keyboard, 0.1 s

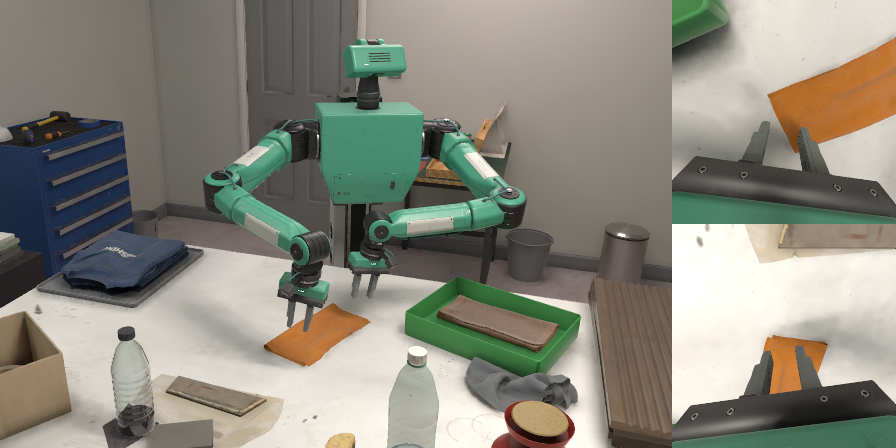R -78 755 1324, -14 99 9, -96 -15 22, 30. L 87 802 1581, -17 98 2, -92 -15 -35, 37. Base. Camera 1687, 1 35 94, 100 -2 0

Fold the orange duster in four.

R> a3 r5 s1 q2 l1 L> a4 w3 q4 l1
